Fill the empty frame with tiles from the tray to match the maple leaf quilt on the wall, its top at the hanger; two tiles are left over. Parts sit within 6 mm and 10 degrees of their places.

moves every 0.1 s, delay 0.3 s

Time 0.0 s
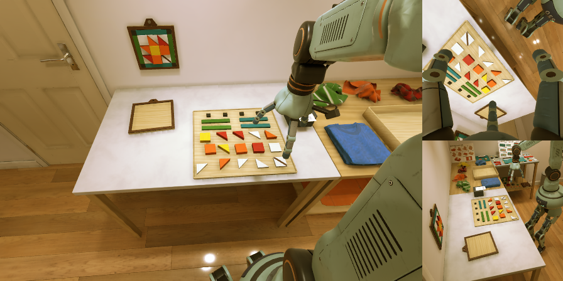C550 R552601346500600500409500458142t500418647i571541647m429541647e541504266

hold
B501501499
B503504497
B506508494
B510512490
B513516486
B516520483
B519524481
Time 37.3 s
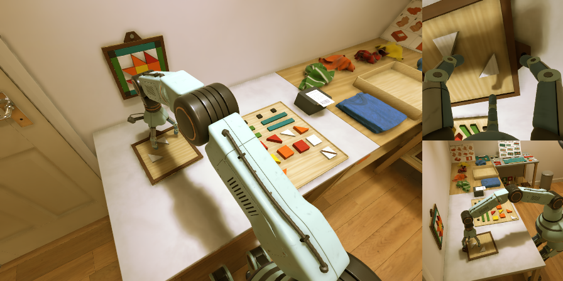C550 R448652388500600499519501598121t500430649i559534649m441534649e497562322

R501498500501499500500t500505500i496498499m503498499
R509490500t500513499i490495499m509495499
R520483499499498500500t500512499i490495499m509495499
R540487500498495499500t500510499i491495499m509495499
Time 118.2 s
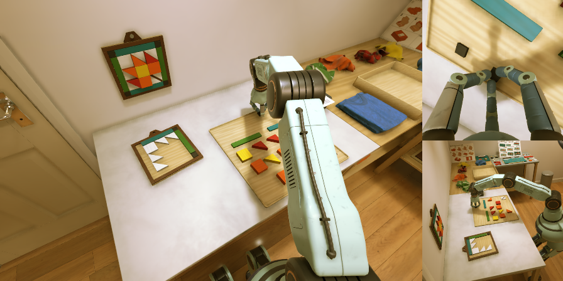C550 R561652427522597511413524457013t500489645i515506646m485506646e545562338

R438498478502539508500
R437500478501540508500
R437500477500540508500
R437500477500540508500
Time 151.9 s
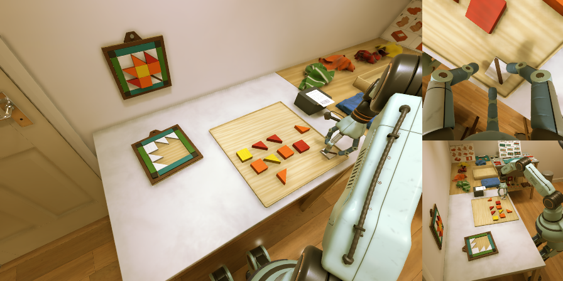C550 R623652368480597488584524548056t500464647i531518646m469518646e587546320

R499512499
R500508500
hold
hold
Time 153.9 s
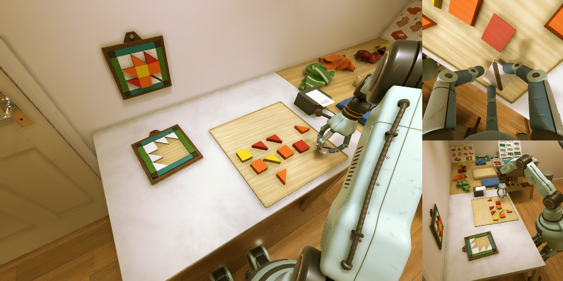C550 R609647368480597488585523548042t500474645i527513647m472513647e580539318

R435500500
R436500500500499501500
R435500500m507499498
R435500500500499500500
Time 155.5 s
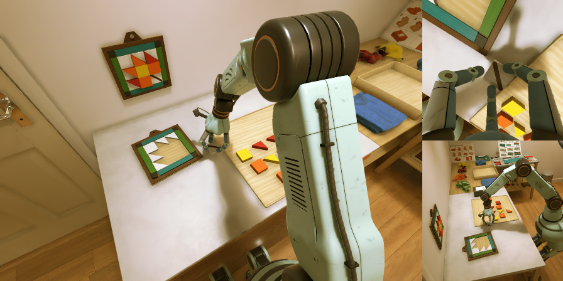C550 R498647369481597486581523553042t500474645i527513647m472513647e529529313

R458510500
R476516500
R490513501
hold
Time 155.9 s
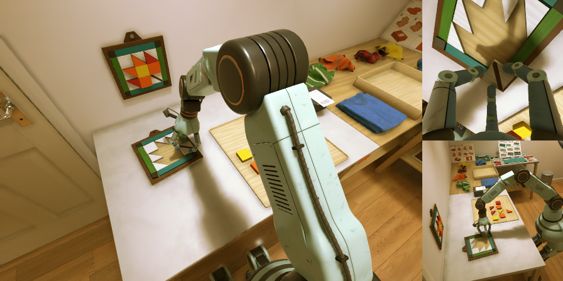C550 R472648370481597486581524554042t500474645i527513647m472513647e517535315

hold
hold
hold
R501502500
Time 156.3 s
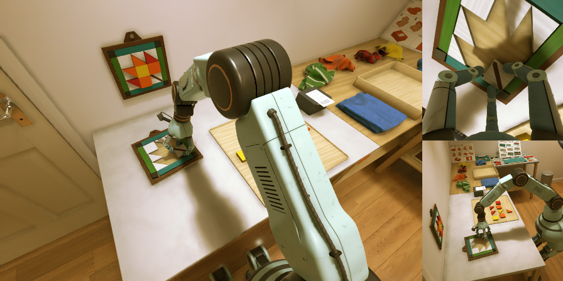C550 R468652370481597486581524554042t500474645i527513647m472513647e513539317

R501504499500499500500
R501506499
R501506500
R503504499
R504502498
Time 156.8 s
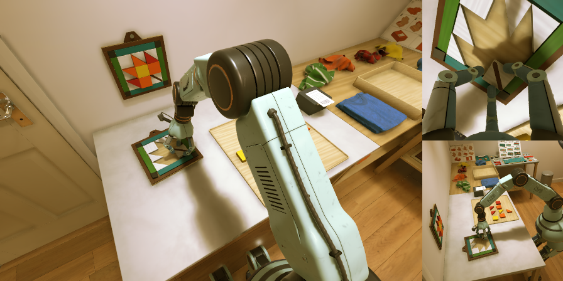C550 R468653370481597486580524555042t500474645i527513647m472513647e513540317

hold
R501500500
hold
hold
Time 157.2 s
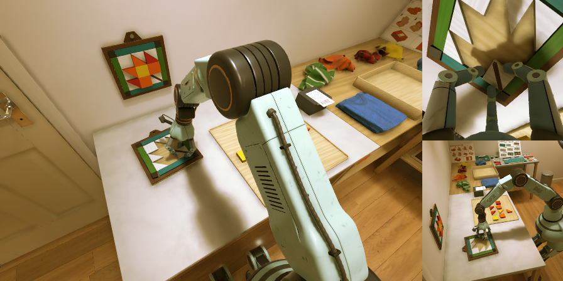C550 R469655369481597486580524555042t500474645i527513647m472513647e513540317

hold
R499500499t500498500i495500498m505500498
Rt500495501i499502499m501502499
Rt500493501i501503500m499503500
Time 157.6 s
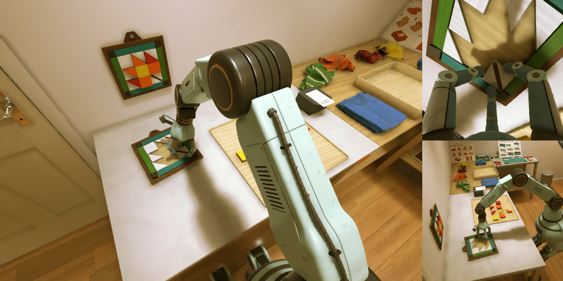C550 R469655369481597486580524555042t500474645i527513647m472513647e514540317

Rt500494501i502503500
Ri502503501m499503501
Ri501501501m499501501
R499498500i501501500m499501500
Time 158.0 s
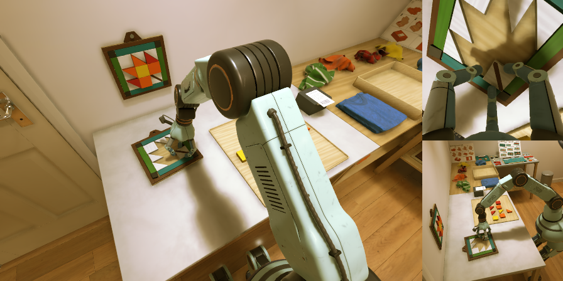C550 R469655369481597486580524555046t500470646i528515646m472515646e513540317

R498488498501500499500
R495478493502500496500
R482481477507500488500
R469489462513501481500
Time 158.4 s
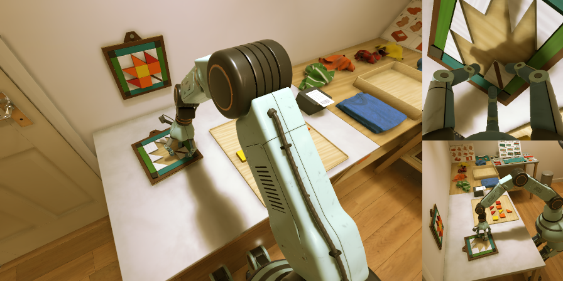C550 R469654369481597486580524555051t500467646i529517647m471517647e513540317

R461496454517500477500
R462499456517500477500
R469503464514500482500
R479505476509501488500
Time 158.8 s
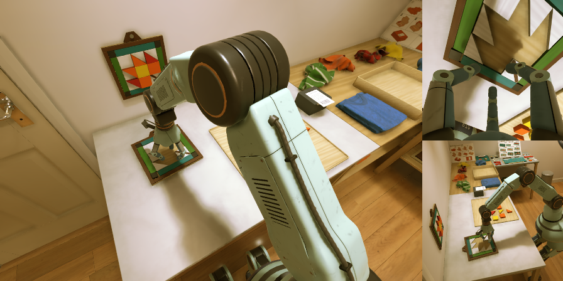C550 R460647358501600499583500556052t500467646i530517646m471517647e508533307

R490504487505501493500
hold
hold
hold
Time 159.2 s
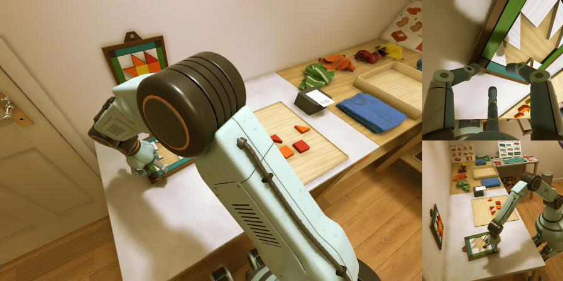C550 R449648345524596516579471553052t500467646i530517646m471517647e494536297

R498509500
R497516500
R498513500
hold
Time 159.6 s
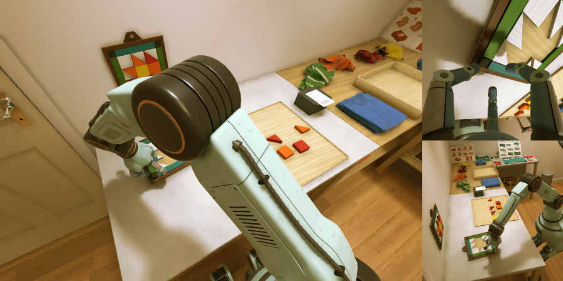C550 R449648345525595517579469553052t500467646i530517646m471517647e492536297

hold
hold
R502500502
R505500504
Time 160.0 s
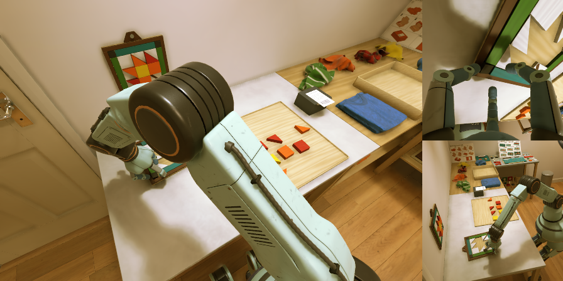C550 R448653345525595517579469553052t500467646i530517646m471517647e491539298

R506500504
R506499504
R503494503500499500500
R501490501
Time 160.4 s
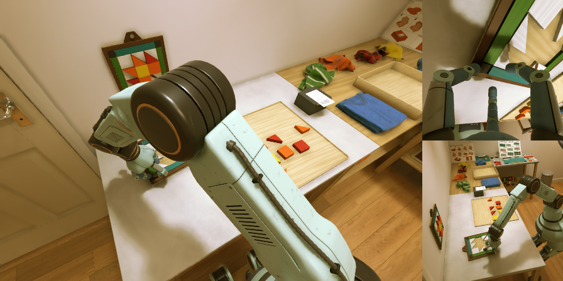C550 R450653346525595517579469553052t500467646i530517646m471517647e491539298

R500492500
hold
R500500500
hold
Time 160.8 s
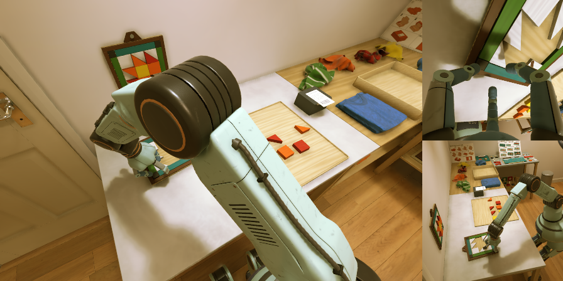C550 R451650346525595517579470554052t500467646i530517646m471517647e493537298

R502499500499499500500t500504500i496498500m504497500
R510494503498494499500
R521490508496487499500t500504500i496498500m504498500
R537492514493477498500t500504500i496498500m504498500
R551497519490468498500t500500501i499499500m501500500
